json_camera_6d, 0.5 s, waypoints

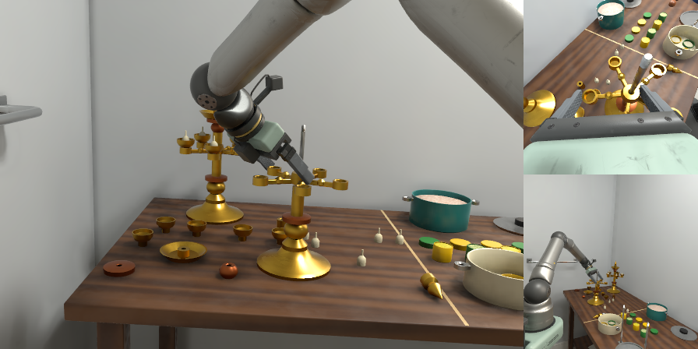R 46 -9 923, 55 60 58, 59 21 -78, 106. Base. Camera 376, 5 -97 -23
{"arm": {"position": [0.046, -0.009, 0.923], "rotation": [0.588, -0.774, 0.236, 0.593, 0.214, -0.777], "gripper": 0.106}, "base": [0.000, 0.000, 0.000]}

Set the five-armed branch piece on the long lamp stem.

{"arm": {"position": [0.047, -0.002, 0.924], "rotation": [0.584, -0.776, 0.238, 0.593, 0.208, -0.778], "gripper": 0.110}, "base": [0.000, 0.000, 0.001]}
